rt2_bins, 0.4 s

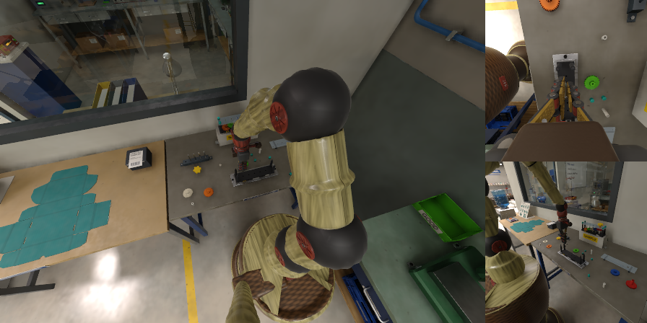R 471 35 137, -1 0 -100, 100 -3 -1, 4. Base. Camera 42 170 891, 51 -17 -84, -31 -95 0

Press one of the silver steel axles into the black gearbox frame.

0 127 126 113 128 128 128 255 128 128 128
